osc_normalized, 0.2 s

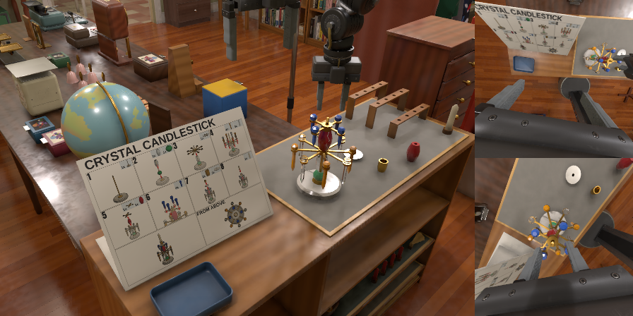R 545 5 270, 0 0 -100, -82 -57 1, 46. L 559 288 491, 0 0 -100, -34 -94 0, 110. Camera 132 850 728, 54 -63 -56, -76 -65 -1

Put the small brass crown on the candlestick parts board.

[0.003, 0.022, 0.003, 0.000, 0.000, 0.000, 0.16, 0.000, 0.000, 0.000, 0.000, 0.000, 0.000, -1.00]
